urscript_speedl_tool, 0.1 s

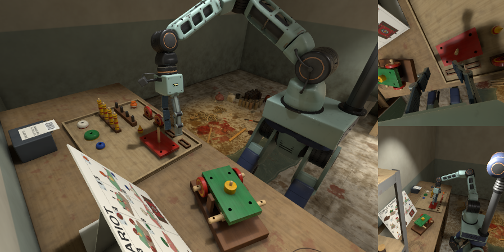R -39 423 609, 11 96 -26, -52 27 81, 70. Base. Camera 535, 3 56 83, 100 -4 0

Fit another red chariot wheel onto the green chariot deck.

speedl(in_tool([-0.062, 0.226, -0.050, -0.39, -0.02, -0.19]), a=5)
rq_move(126)
set_base([0.000, 0.000, 0.00])
